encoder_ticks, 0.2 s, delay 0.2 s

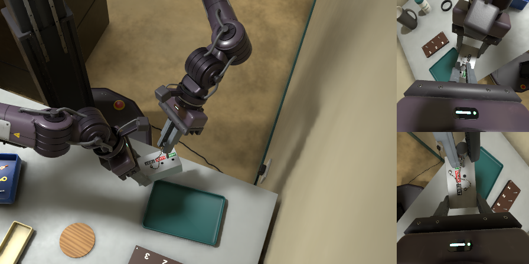R joints 16 27 -55 93 -30 -46 10, 435 1 914, 34 34 -88, 93 -22 28, 60. L joints 4 25 -18 100 -67 -33 -3, 437 66 988, 22 -58 -79, -96 2 -28, 13. Torso joints 945. Base. Camera 757 -169 1898, -30 31 -90, 56 82 10
2233,2352,1422,3109,1708,1523,2159,60,2096,2332,1844,3181,1288,1670,2015,13,945,0,0,2048

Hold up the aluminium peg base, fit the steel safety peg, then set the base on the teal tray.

2231,2356,1423,3114,1710,1527,2159,50,2098,2341,1851,3164,1290,1687,2000,0,945,0,0,2048
